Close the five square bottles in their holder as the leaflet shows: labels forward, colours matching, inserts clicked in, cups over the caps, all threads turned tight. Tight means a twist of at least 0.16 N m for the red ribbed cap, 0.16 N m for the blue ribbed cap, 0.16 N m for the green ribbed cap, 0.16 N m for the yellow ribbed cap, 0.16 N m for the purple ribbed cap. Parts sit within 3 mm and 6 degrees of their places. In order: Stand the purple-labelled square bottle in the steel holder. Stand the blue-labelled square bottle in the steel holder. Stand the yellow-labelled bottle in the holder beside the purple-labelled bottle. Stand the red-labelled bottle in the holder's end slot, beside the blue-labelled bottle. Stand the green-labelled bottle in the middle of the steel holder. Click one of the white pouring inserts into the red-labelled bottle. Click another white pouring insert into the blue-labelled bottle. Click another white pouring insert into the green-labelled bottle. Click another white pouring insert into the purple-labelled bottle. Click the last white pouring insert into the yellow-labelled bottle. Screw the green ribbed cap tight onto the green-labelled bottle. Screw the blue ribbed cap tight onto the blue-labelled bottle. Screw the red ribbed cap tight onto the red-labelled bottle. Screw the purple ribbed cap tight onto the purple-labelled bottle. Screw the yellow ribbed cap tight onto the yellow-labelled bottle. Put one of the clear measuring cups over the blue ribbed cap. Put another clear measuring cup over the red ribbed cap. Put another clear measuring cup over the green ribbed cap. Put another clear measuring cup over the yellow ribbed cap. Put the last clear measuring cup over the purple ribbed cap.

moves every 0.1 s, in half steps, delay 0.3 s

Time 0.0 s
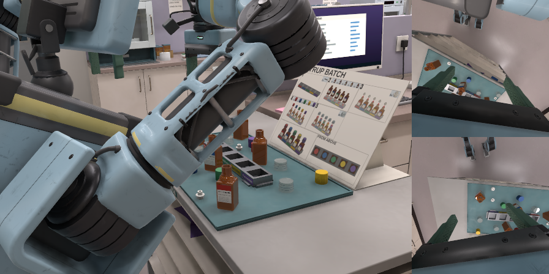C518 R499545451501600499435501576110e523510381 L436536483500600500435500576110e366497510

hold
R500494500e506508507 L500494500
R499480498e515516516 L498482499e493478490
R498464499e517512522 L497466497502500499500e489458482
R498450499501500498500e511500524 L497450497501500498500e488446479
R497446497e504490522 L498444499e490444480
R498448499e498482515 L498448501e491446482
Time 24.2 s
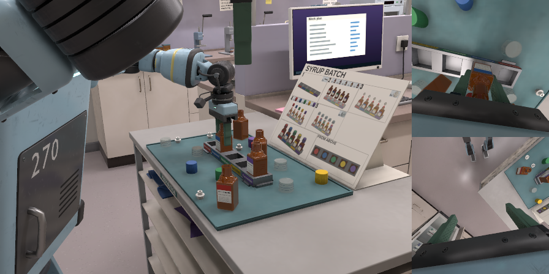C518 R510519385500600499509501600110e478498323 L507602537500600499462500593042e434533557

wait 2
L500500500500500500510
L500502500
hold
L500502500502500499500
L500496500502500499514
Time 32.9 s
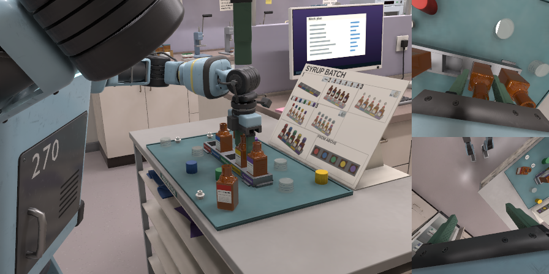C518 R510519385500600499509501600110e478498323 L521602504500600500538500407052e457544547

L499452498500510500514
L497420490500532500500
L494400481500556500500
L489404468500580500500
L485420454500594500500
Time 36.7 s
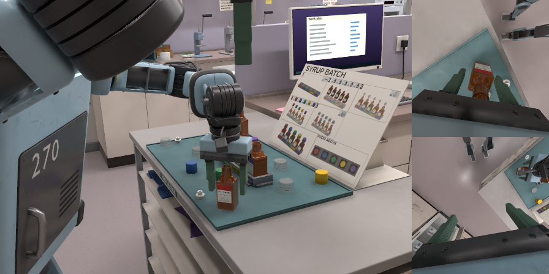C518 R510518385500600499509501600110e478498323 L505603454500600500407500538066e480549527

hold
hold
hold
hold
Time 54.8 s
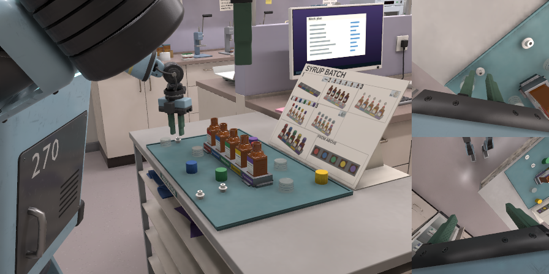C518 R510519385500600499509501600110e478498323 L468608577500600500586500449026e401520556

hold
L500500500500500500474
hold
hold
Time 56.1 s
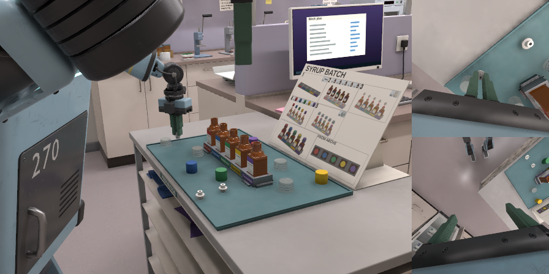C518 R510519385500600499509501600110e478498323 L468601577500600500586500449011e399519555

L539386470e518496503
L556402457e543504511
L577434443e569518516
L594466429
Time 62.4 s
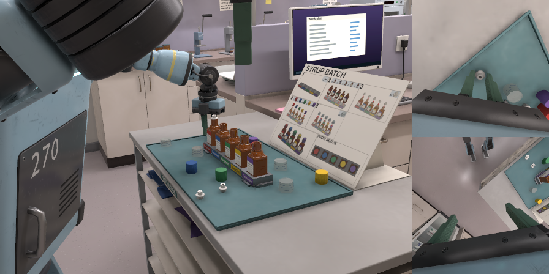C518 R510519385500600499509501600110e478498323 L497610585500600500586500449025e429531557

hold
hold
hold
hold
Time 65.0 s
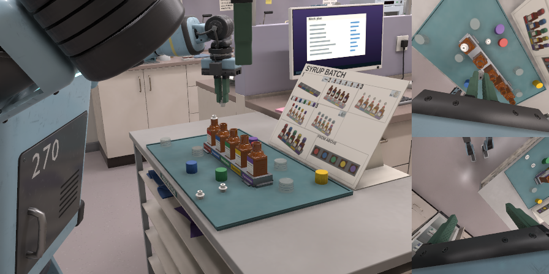C518 R510519385500600499509501600110e478498323 L507569537500600500586500450011e435530557

L500518500
L500538500
L498556501
L499562502
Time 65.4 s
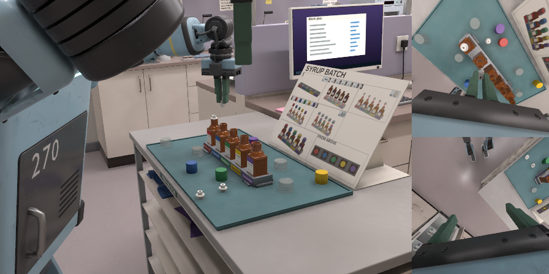C518 R510518385500600499509501600110e478498323 L508570537500600500586500450011e434530557

L499552502
L500536500
L500526500
L500524500
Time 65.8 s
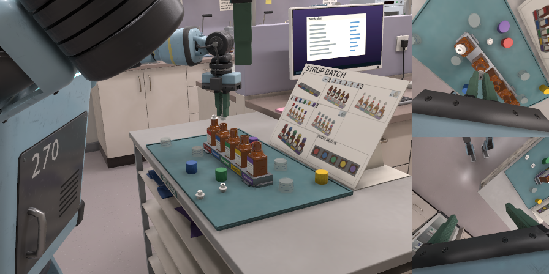C518 R510519385500600499509501600110e478498323 L507582537500600500586500450011e433531557

L500518500
hold
hold
hold
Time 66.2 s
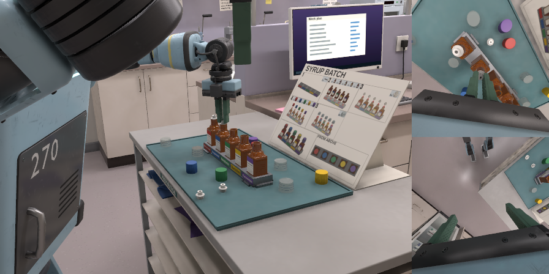C518 R509518384500600500509500600110e478498323 L507585537501600500586499450011e433531557

L498510501
L498502501501500502513
L500500500
hold
hold
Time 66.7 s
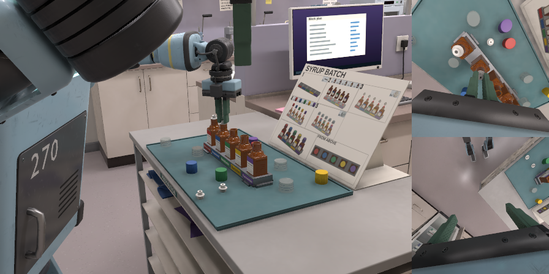C518 R510519385500600500509500600110e478498323 L507585537500600500586500450011e433531557

L500496500
L506486507500506500500
L517478516500516500500
L541488540500540500503
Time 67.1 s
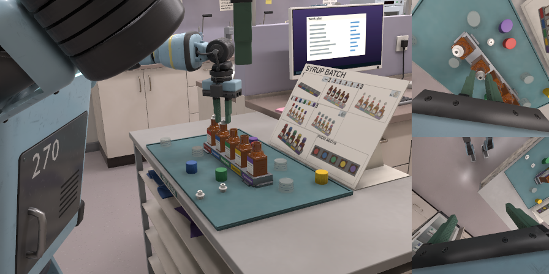C518 R510518385500600499509501600110e478498323 L507585537500600500586500450024e433531557

L561506561500566500500
L556546559500578500500
L539582541500574500500e530520489
L518582520502550499500
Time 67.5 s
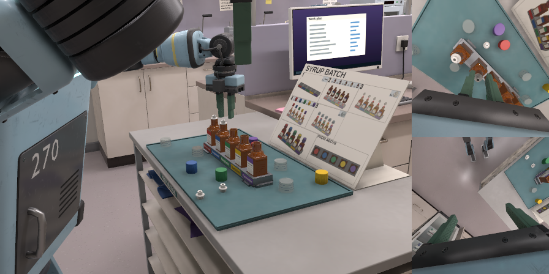C518 R510518385500600499509500600110e478498323 L513582543500600500574500432027e439534555

L506554507
L498530501
L500510500
hold
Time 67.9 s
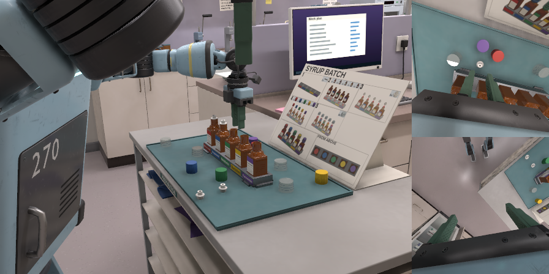C518 R510518385500600499509501600110e478497323 L521596550500600500538500407027e444538554

L500502500
hold
hold
hold
L500514500
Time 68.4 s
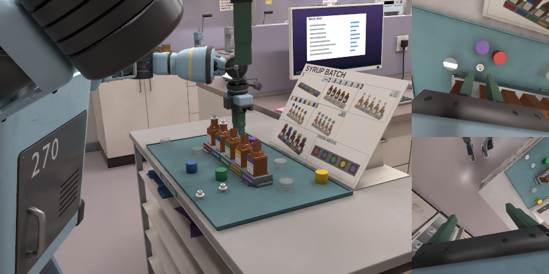C518 R510519385500600499509501600110e478498323 L520598550500600500538500408027e443538554

L500530500
L500544500
L501548502
L500538500
L500524500
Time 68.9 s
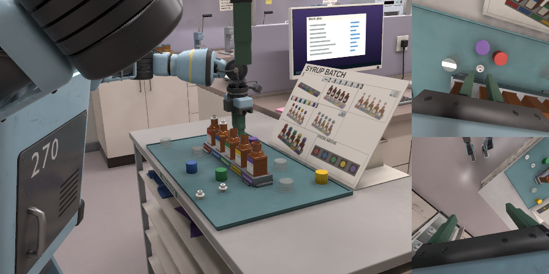C518 R510519385500600499509501600110e478498323 L520603550500600500538500408027e444540553

L500512500
hold
hold
L500498500500502500474
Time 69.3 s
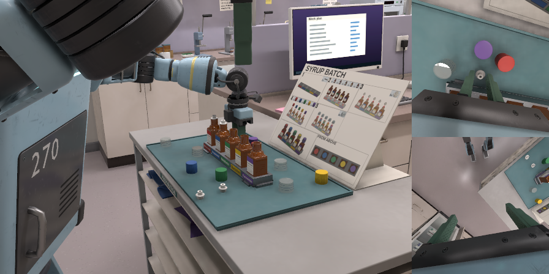C518 R510518385500600499509501600110e478497323 L520610550500600500538500408027e444541553

hold
L500500500500500500500
hold
hold
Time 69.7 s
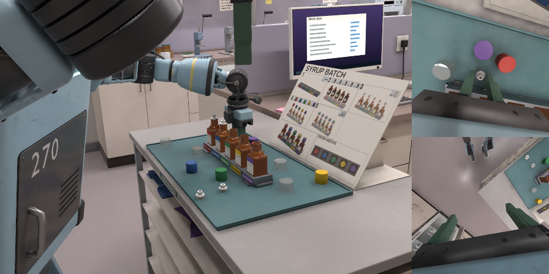C518 R510519385500600499509501600110e478497323 L520610550500600500537500407018e444541553

hold
L500486500
L500466500
L499436498
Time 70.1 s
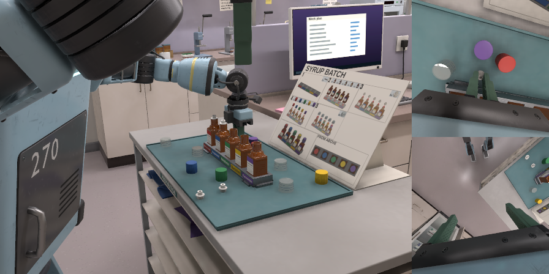C518 R510519385500600499509501600110e478498323 L520610550500600500538500407011e444541553

L498410494
L498394492
L498388484
L497390474
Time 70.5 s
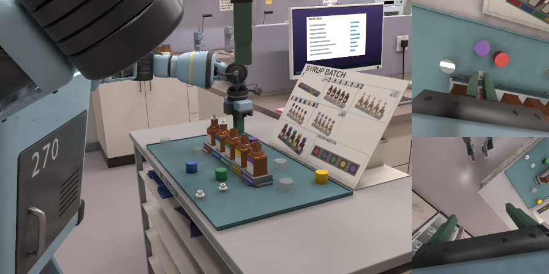C518 R510518385500600499509501600110e478497323 L520597550500600500538500407011e443538554

L492396459
L486420435
L482446414
L478476402
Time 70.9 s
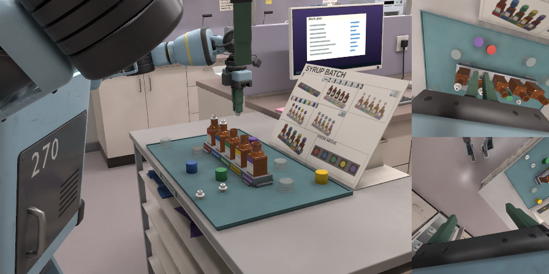C518 R510519385500600499509501600110e478498323 L519574544500600500538500407011e444535554

L479494404498500501500
L485512434
L492518465
L498516486
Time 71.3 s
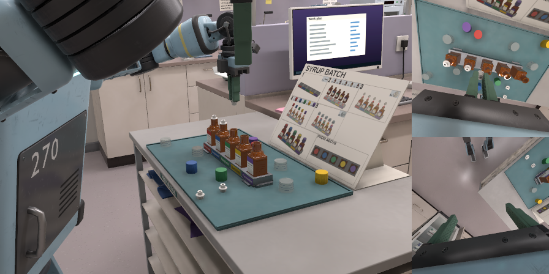C518 R510519385500600499509501600110e478498323 L515566525500600501538501407011e447535553

hold
hold
hold
hold
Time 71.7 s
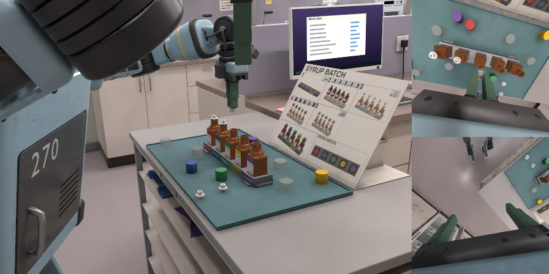C518 R510519385500600499509501600110e478498323 L514569520500600500538500407011e447535553

L501518502
L501538502
L501556502
L501562502
L500552500
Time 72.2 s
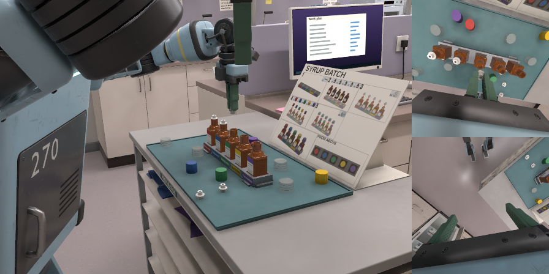C518 R510519385500600499509501600110e478498323 L514573520500600500538500407011e446536553

L500536500
L500526500
L498522501
L500520500e500498500
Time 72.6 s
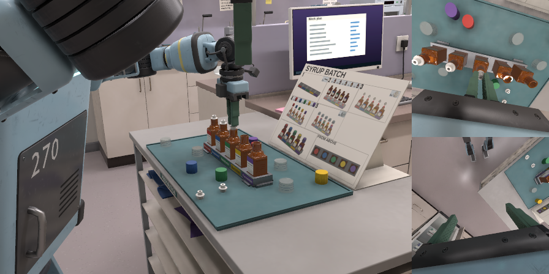C518 R510519385500600499509501600110e478498323 L514584521500600500538500407011e445537553

Le502498499
hold
L498518501
L498516501
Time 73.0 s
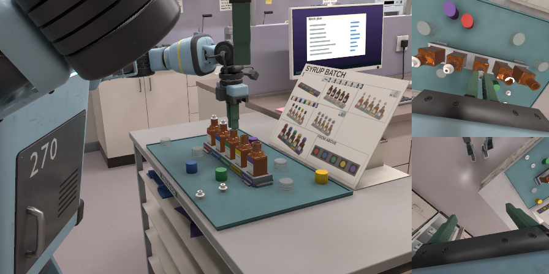C518 R509519385500600500509500600110e478497323 L514585521501600500538500407011e444537553

L500510500
L500502500501500502513
L500500500
hold
hold
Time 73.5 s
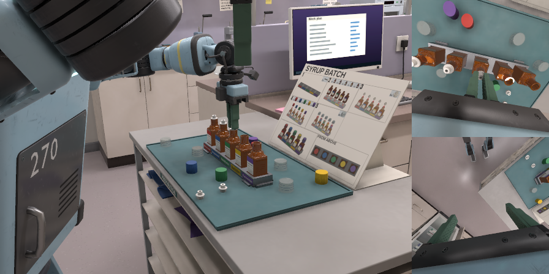C518 R510519385500600500509500600110e478498323 L514585521500600500538500407011e445537553

L498496499
L496482495
L494468485
L477466450498500501503
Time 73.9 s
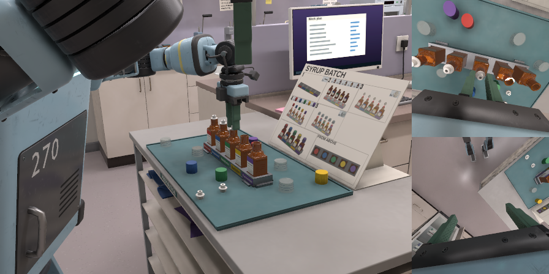C518 R510518385500600499509500600110e478497323 L514584521500600500538500407024e444537553

L461472415
L450484392
L446494384
L444502383e548514478
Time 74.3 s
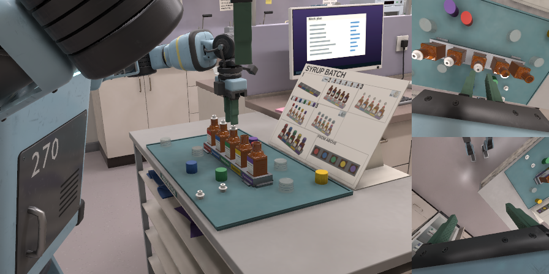C518 R510518385500600499509501600110e478497323 L511578513500600500538500407027e446536553

L444506383e560518468
L447522386e566528460
L451540393
L460570418
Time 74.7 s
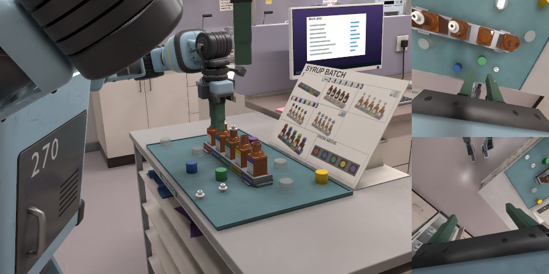C518 R510519385500600499509501600110e478498323 L499577489500600500538500407027e456540548

L474590445
L486580473
L493554491
L500526500
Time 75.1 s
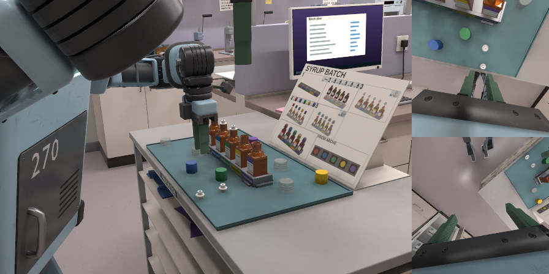C518 R510519385500600499509501600110e478498323 L490588469500600500538500407027e466549540

hold
hold
L500500500
hold
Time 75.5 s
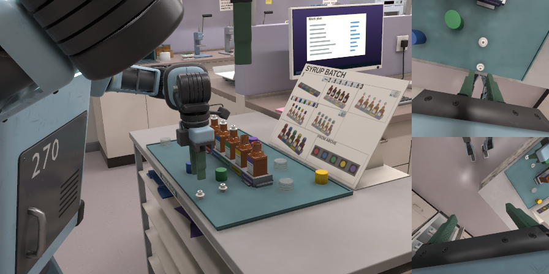C518 R510518385500600499509501600110e478498323 L489598467500600500538500407027e465553540

hold
L500514500
L500530500
L500544500
L500548500
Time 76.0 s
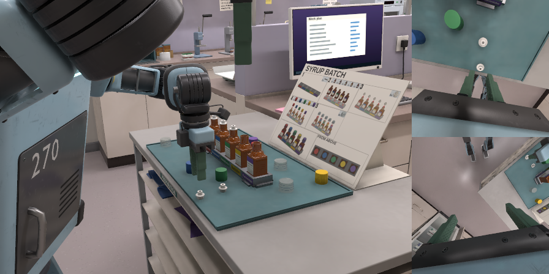C518 R510518385500600499509501600110e478498323 L489599467500600500538500407027e465553540

L500538500
L500524500
hold
hold
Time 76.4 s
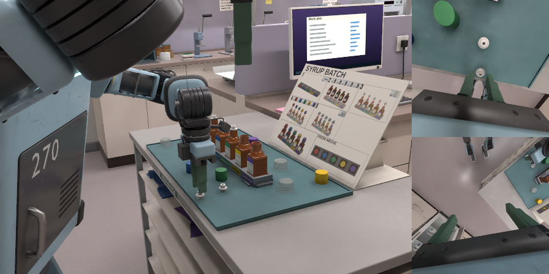C518 R510519385500600499509501600110e478498323 L489608467500600500538500407027e463557540

hold
L500500500500500500473
hold
hold
hold
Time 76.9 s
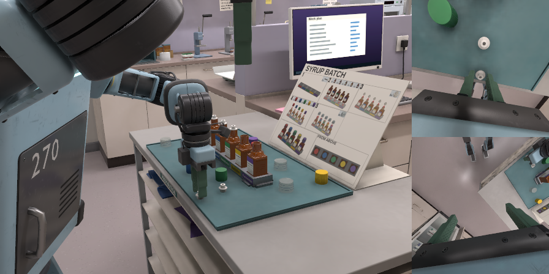C518 R510518385500600499509501600110e478498323 L489610467500600500538500407027e463557540

hold
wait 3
L500486500
L502466499
L502438501
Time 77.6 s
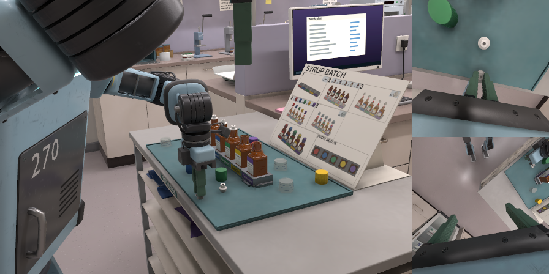C518 R510519385500600499509501600110e478498323 L489610467500600500538500407011e463557540

L504414501e516462499
L510398505e520454498
L517390510e522454496
L527394515e518448499
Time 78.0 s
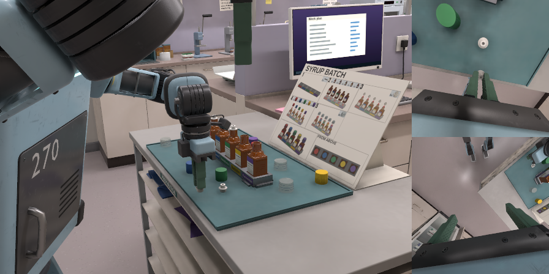C518 R510519385500600499509501600110e478498323 L489600467500600500538499407011e465552540

L544400523e515436500
L562420534e505438505
L579442544e502458501
L592468551e502472499
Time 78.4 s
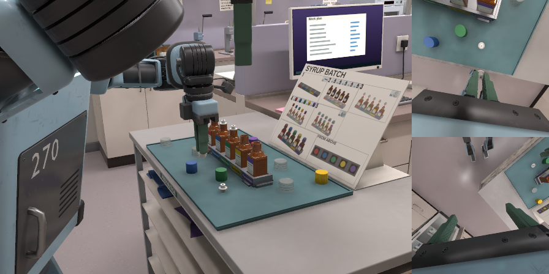C518 R510518385500600499509501600110e478497323 L494577469500600500538500407011e469540540

L596488553e505478496
L596500553e510490493
L588502547e515496487
L559514531
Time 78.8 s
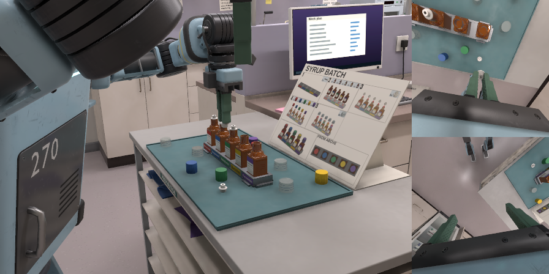C518 R510518385500600499509501600110e478498323 L511566479499600500538500407011e469533540

L530520516
L510516507
hold
hold
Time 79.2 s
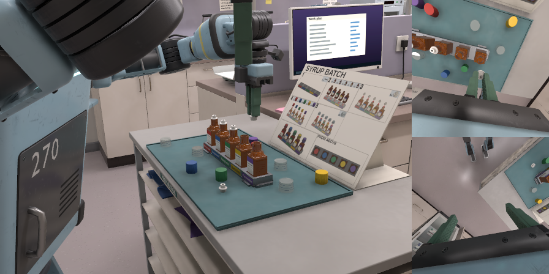C518 R510518385500600499509501600110e478497323 L526567487499600499538500407011e472533538

hold
hold
L500520500
L500540500
L498556501
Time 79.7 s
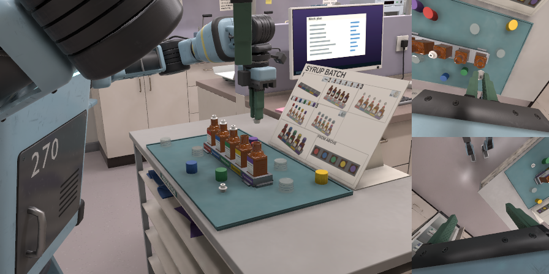C518 R510519385500600499509501600110e478497323 L527569488500600500538500407011e472533538

L498560501
L500552500
L500536500
L500526500
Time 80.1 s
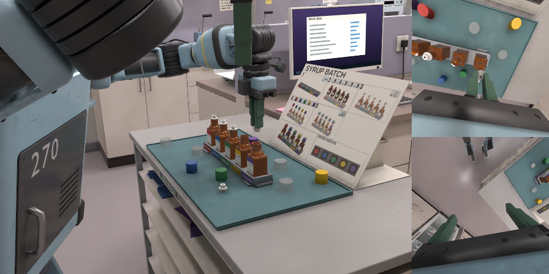C518 R510519385500600499509501600110e478498323 L527578488500600500538500407011e470537539

L500524500
L500520500
hold
hold
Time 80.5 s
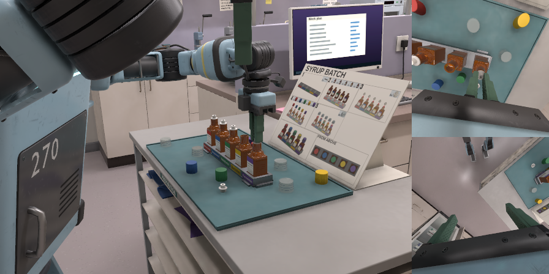C518 R510518385500600499509500600110e478497323 L527584488500600500538500407011e470539539

hold
L498510501
L498502501501500502513
L500500500
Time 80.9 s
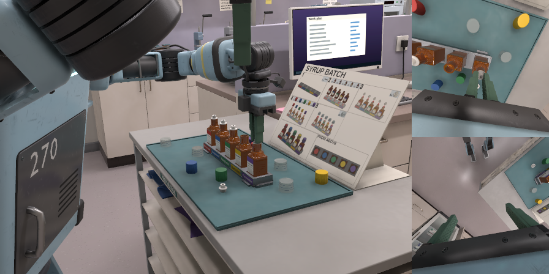C518 R510519385500600500509500600110e478498323 L527584488500600500538500407011e470539539

hold
hold
L498496501
L493488498500498500500
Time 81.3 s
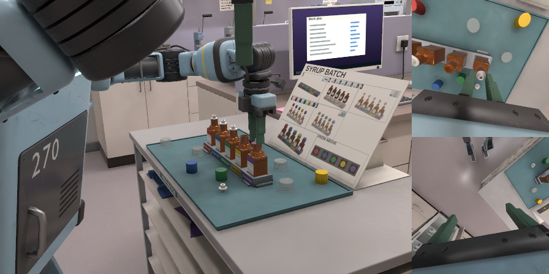C518 R510519385500600499509501600110e478498323 L527585488500600500538500407024e470539539

L485480492500494500500
L457482475500480500503
L428492458500464500500
L411512451500452500500
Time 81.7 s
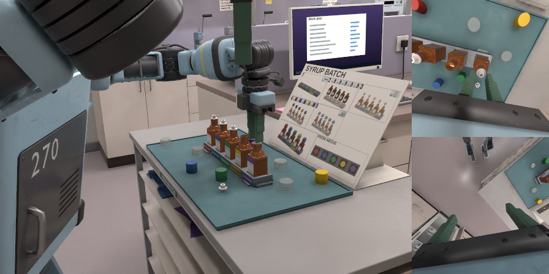C518 R510518385500600499509501600110e478497323 L526582487500600500540500408024e470538539

L412532453500446500500
L434560465499452502500e490516507
L461578480499464502500
L483568492501478502500
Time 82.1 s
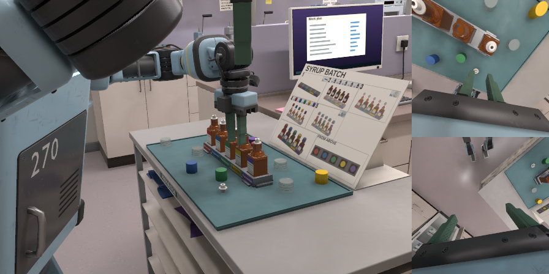C518 R510518385500600499509500600110e478497323 L509584478501600500567500426027e466540542

L495544497500492500500
L499522498
hold
hold
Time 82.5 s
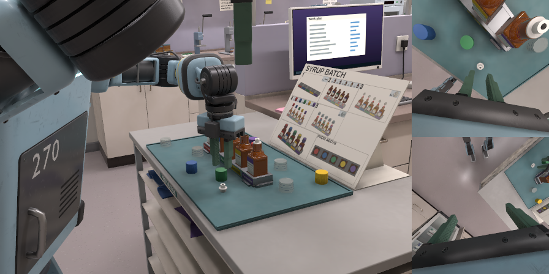C518 R510518385500600499509501600110e478498323 L503597475500600500579500439027e465544542

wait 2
L500514500
L500530500
L500544500
L500548500
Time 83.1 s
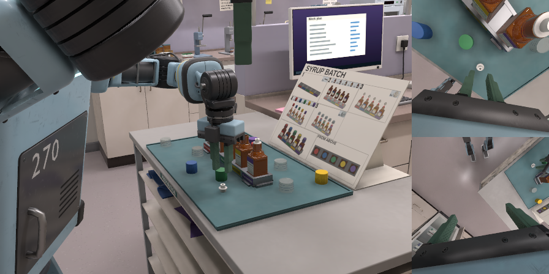C518 R510518385500600499509501600110e478498323 L503598475500600500579500439027e465545542

L498540501
L500524500
L502510499
hold
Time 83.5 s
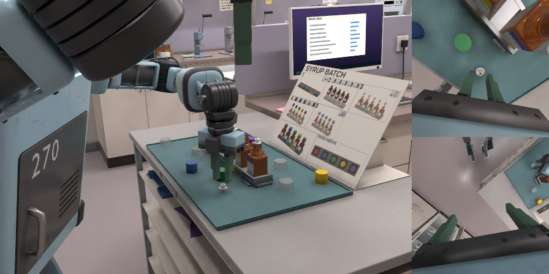C518 R510519385500600499509501600110e478498323 L503608475500600500579500439027e465548542

hold
L498500501500500500473
hold
L500500500
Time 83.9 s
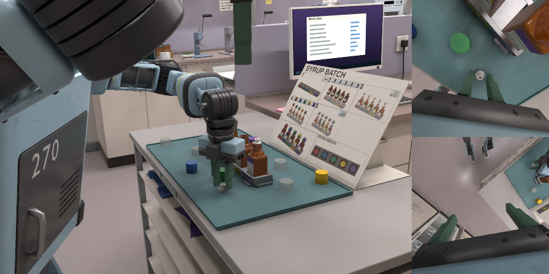C518 R510518385500600499509501600110e478498323 L504610475500600500579500439027e465549541

hold
hold
hold
L500484500
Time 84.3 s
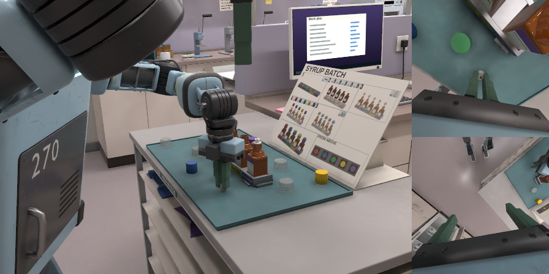C518 R510519385500600499509501600110e478498323 L503610475500600500579500439011e465549542

L500464500
L502432501
L501406504
L505390509e504454505
L509386516
